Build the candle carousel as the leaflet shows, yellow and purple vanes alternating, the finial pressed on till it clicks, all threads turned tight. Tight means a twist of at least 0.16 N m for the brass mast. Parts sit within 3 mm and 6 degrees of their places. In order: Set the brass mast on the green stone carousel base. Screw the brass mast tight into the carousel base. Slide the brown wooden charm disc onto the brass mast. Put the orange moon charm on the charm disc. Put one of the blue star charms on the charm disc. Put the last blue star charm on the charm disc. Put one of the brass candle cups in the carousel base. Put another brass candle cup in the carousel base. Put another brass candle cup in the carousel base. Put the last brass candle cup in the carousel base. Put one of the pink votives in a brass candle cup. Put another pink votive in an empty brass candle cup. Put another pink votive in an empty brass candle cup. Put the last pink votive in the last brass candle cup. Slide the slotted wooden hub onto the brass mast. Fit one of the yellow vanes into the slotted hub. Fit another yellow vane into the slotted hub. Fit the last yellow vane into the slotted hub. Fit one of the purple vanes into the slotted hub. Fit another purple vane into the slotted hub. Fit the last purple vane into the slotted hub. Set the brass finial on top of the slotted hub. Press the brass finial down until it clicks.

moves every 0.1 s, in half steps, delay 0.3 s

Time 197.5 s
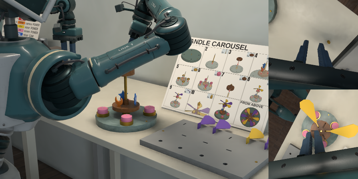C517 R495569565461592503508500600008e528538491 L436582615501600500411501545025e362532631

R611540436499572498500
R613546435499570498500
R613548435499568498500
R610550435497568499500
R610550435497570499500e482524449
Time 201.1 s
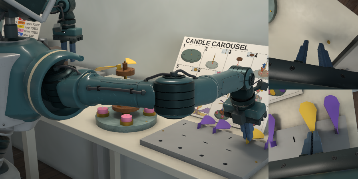C517 R586620512525593527574500433002e523563441 L436582615501600500411501545025e362532631

R451434531497538502500
R427436545498544504500
R413438554498546504500e510464529
R408446557497546507500e514456541
R405450560497544507500e515452555
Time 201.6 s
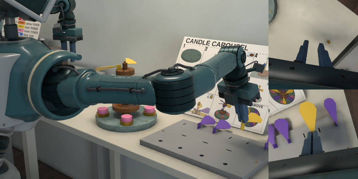C517 R580606516528594521561499421002e524559442 L436582615501600500411501545025e362532631

R403454561499544506500e514450563
R402456562499544506500
R402458562499542506500
R402460562499542506500
R400462563501544504500
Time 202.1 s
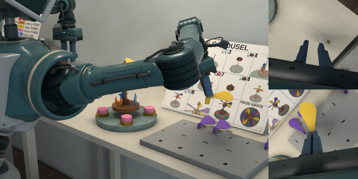C517 R556591531531595507523500403002e527548454 L436582615501600500411501545025e362532631

R400464563501544504500e486444589
R399464561502544506500e477444591
R397466562502546506500e470450591
R398470564503548505500e463452591
R402476562503550505500e448446584
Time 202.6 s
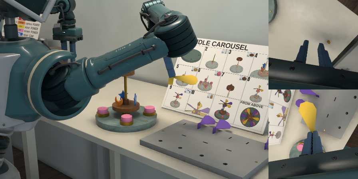C517 R529580547528596495483499401002e526534477 L436582615501600500411501545025e362532631

R408480557503550505500e439442570
R433492541503542505500e447454546
R464502522504532502500
R487504509504518502500
R497502502501506502500
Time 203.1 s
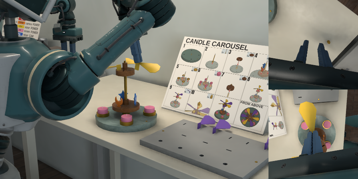C517 R502572564519597486441500419002e514519500 L436582615501600500411501545025e362532631

R500500500
hold
hold
R503504501500498500500
R504508499499496498500
R503508498
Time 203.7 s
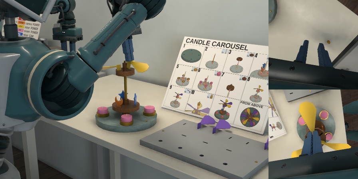C517 R497572567515598485430500429002e510516503 L436582615501600500411501545025e362532631

R503508498
R503506498496500498500
R502504499494500495500
R498502501490500490500e478486517
R497502502488500486500e465478524
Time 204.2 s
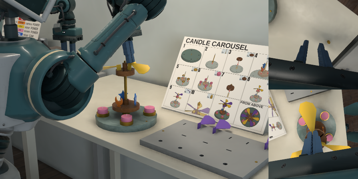C517 R498574566516597484431500428002e510517503 L436582615501600500411501545025e362532631

R497504502488500486500e465480526
R498508504490500490500
R499510503493500493500
R498510501494500495500
R498510501494500495500
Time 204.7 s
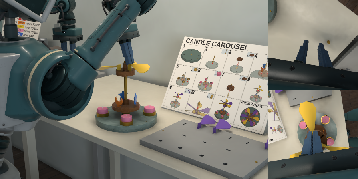C517 R498575567525594476431500428002e504513508 L436582615501600500411501545025e362532631

R499508503
R501504502499500498500
hold
hold
R500500500
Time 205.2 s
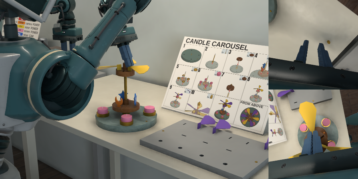C517 R497577567530591471431500428002e502513512 L436582615501600500411501545025e362532631

hold
hold
hold
R500500500500500500510
R500500500500500500507
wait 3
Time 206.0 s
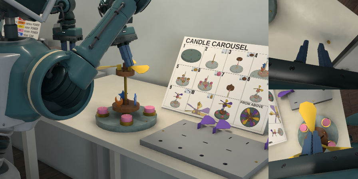C517 R498577567531591471431500428006e502513512 L436582615501600500411501545025e362532631

hold
R500482500e485486496
R503464501500496500500e474474491
R514458503500484500500e484480484
R534466504500468500500
R568488504501450502500
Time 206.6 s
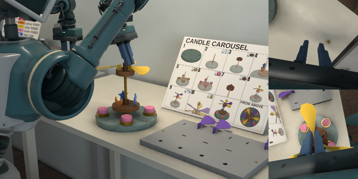C517 R498574567531591471431500427008e500512512 L436582615501600500411501545025e362532631

R595514501502438503500
R608538492501434502500
R607552483501434502506e575550429
R602560472501436502500
R593564463501440502500
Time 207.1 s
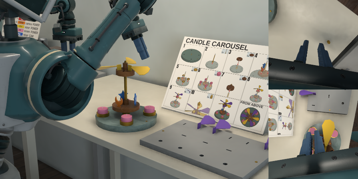C517 R514572568538591486466500406008e505512504 L436582615501600500411501545025e362532631

R585568454500440500500
R579572449498440501500
R572576442498442501500
R562578438498444501500
R550578439498446501500
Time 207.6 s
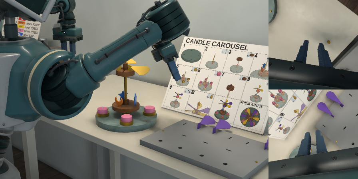C517 R539589559538592509524500403014e523527482 L436582615501600500411501545025e362532631

R538578445498450501500
R523566460498460501500
R511548478500472500500
R503524491500486500500
R501508497
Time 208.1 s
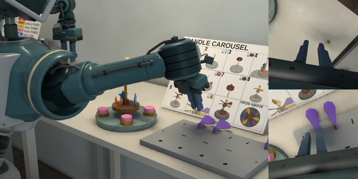C517 R553610543527593524567499426014e528546458 L436582615501600500411501545025e362532631

hold
R500500500500500500500
hold
R500502500
R500512500
R500522500
R500524500
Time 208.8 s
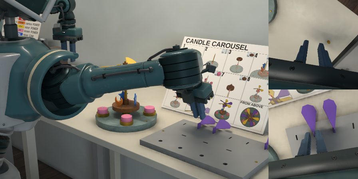C517 R554614541525593527574500433014e528551454 L436582615501600500411501545025e362532631

R500520500
R500514500
R500508500
hold
hold
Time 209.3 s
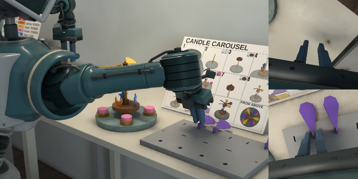C517 R554620541525593527574500433014e528552454 L436582615501600500411501545025e362532631

R500500500500500500486
hold
hold
hold
hold
hold
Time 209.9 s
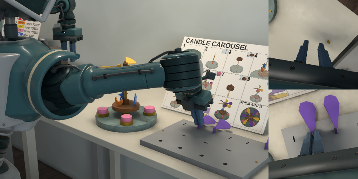C517 R554620541525593527574500433003e528552454 L436582615501600500411501545025e362532631

R500480500
R498454501500498500500
R492422513498486501500
R484402526497472502500
R468398546497460502500
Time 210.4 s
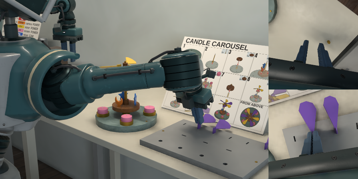C517 R554617541525593527574500433002e528552454 L436582615501600500411501545025e362532631

R452402561497454502500
R438408569495450503500
R429416570495448503500e498452564
R422424567496448501500e494454569
R415428563496446501500e490458567
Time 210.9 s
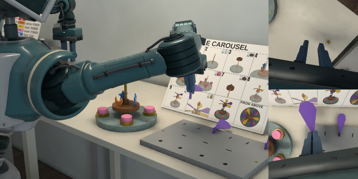C517 R546592552514594530591499459002e528544460 L436582615501600500411501545025e362532631

R406434557494444502500
R399440551494444502500
R392448544494442499500
R387454536494438499500
R383466524494436499500
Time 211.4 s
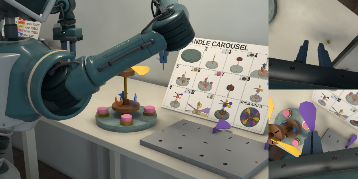C517 R523572569498596527600500509002e526533478 L436582615501600500411501545025e362532631

R386482514493436497500e478480553
R414508505496446498500e487492538
R447530500497458499500
R479544497498478501500
R494546499
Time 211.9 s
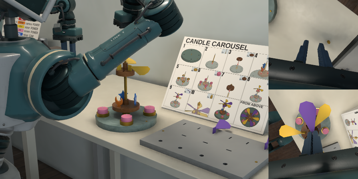C517 R493563576487598517578500562002e520526495 L436582615501600500411501545025e362532631

R500530500500500500500
hold
hold
hold
R500502500
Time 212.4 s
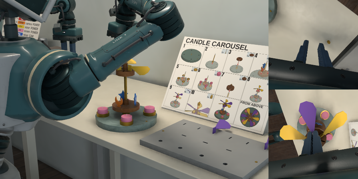C517 R488572576484598514568500573002e522529498 L436582615501600500411501545025e362532631

R498506501502498499500
R497510502
R497508502500498500500
R499506503501500502500
R499504503503500505500
R500504500507500507500
R501504497511500512500
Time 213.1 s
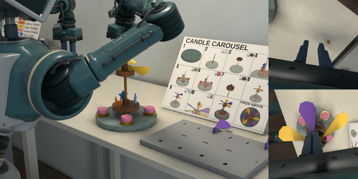C517 R487574576485598514568500574002e522530498 L436582615501600500411501545025e362532631

R503504498515500514500
R503506498511500512500
R503508498508500509500
R502510499504500507500
R503510498504500507500
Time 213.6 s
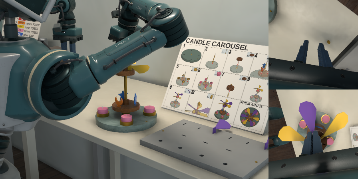C517 R488575576477595522568500574002e525534494 L436582615501600500411501545025e362532631

R502508499506500505500
hold
hold
R500504500497500499510
R502504499499500498507
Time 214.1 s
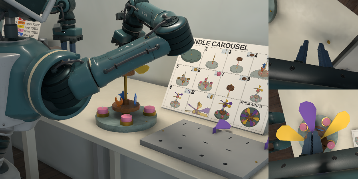C517 R488577576470591528568500574002e528538490 L436582615501600500411501545025e362532631

R500502500500500500500
R500500500
hold
hold
hold
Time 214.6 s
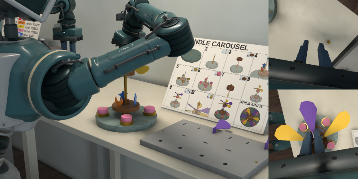C517 R488578575470591528568500574008e528539490 L436582615501600500411501545025e362532631

hold
R500480500
R503462501500502500500
R517456500500514500500e490476490
R539464497500530500500
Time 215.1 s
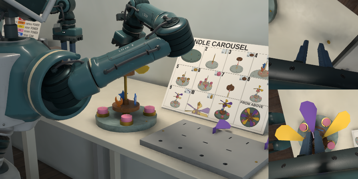C517 R488577575470591528568500574008e528539490 L436582615501600500411501545025e362532631

R574486491499546498500
R602510484499554498500
R615528473497556499500
R616538465497554499506
R612546458499552498500e504520439
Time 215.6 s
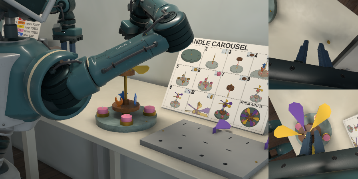C517 R500570574479592534584500554008e527535485 L436582615501600500411501545025e362532631

R607550451499552498500
R603552445499550498500
R599558440497550499500
R592560435497548499500
R588562430497548499500
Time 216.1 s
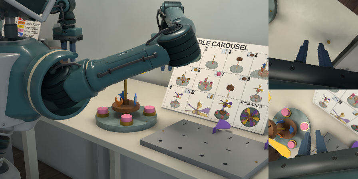C517 R530581564498592539600500506014e528540469 L436582615501600500411501545025e362532631

R580566426497548499500e490528446
R574570423497550499500
R563570426500548500500
R555572431500546500500
R537562451498538501500
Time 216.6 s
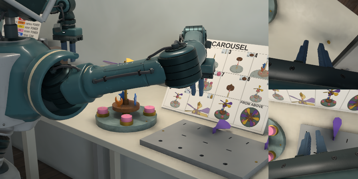C517 R554598545514593534592500462014e528549455 L436582615501600500411501545025e362532631

R517546472497526499500
R507524488499514498500
R502508496
hold
hold
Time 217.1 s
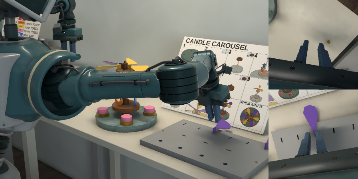C517 R564614532524593527575500433014e526557447 L436582615501600500411501545025e362532631

R500512500
R500524500
R500528500
R500522500
R500512500
R500506500
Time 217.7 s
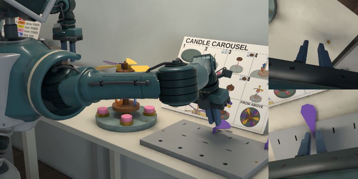C517 R565617532525593526574499433014e526558447 L436582615501600500411501545025e362532631

R500504500
hold
hold
R500500500500500500486
hold
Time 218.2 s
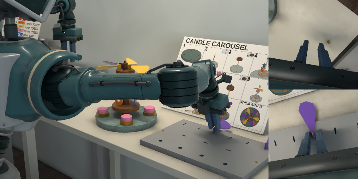C517 R565620532525593527574499433014e526558447 L436582615501600500411501545025e362532631

hold
hold
R500500500
hold
hold
